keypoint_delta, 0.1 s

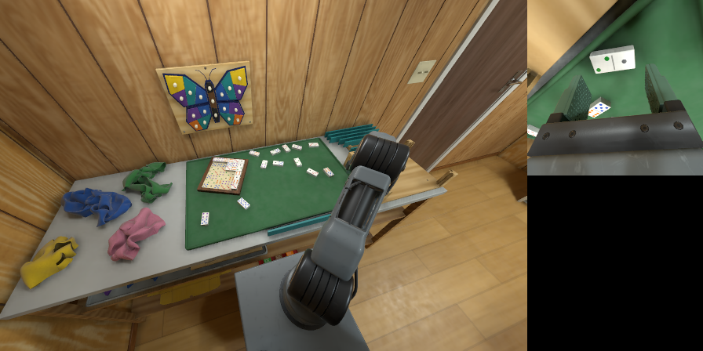R 421 633 551, 0 100 0, -20 0 -98, 71. Base. Camera 689, 0 75 67, 100 0 0

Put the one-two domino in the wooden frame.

R502503500503499500501500501
